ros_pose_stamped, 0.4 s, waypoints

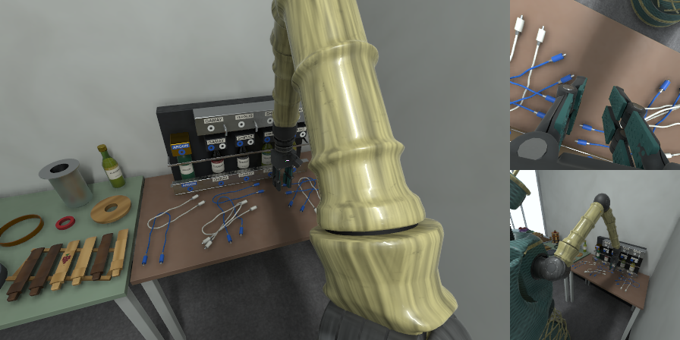R 560 -606 173, -6 2 -100, 33 94 0, 34. Base. Head -42 37. Camera 114 -60 762, 59 -53 -60, -67 -74 0
pose: {position: {x: 0.5599, y: -0.6059, z: 0.1728}, orientation: {x: -0.169, y: -0.985, z: -0.007, w: 0.033}}
gripper: {position: 0.0342}
base: {forward: 0.0000, left: 0.0000, turn_left: 0.000}
head: {pan: -0.734, tilt: 0.646}

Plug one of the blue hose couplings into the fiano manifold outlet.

pose: {position: {x: 0.5524, y: -0.6696, z: 0.1278}, orientation: {x: -0.449, y: -0.893, z: -0.018, w: 0.037}}
head: {pan: -0.732, tilt: 0.646}
